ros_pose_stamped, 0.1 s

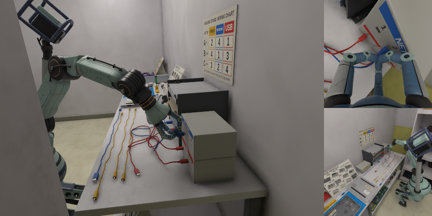R 635 -315 126, 57 0 -82, 36 -90 25, 1, tips 0 -8 133, 7 4 129, -7 6 134. Base. Camera 536 -974 448, 8 95 -31, 99 -10 -6
pose: {position: {x: 0.6353, y: -0.3151, z: 0.1259}, orientation: {x: 0.930, y: 0.213, z: 0.292, w: 0.067}}
gripper: {position: 0.0010}
thumb: {thumb_x: 0.0000, thumb_y: -0.0082, thumb_z: 0.1334}
index: {index_x: 0.0068, index_y: 0.0039, index_z: 0.1294}
middle: {middle_x: -0.0072, middle_y: 0.0061, middle_z: 0.1338}
base: {forward: 0.0000, left: 0.0000, turn_left: 0.000}

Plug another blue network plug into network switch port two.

pose: {position: {x: 0.6425, y: -0.3151, z: 0.1259}, orientation: {x: 0.930, y: 0.212, z: 0.292, w: 0.070}}
gripper: {position: 0.0000}
thumb: {thumb_x: 0.0000, thumb_y: -0.0002, thumb_z: 0.1274}
index: {index_x: 0.0020, index_y: 0.0010, index_z: 0.1265}
middle: {middle_x: 0.0039, middle_y: -0.0018, middle_z: 0.1249}
base: {forward: 0.0001, left: 0.0000, turn_left: 0.000}
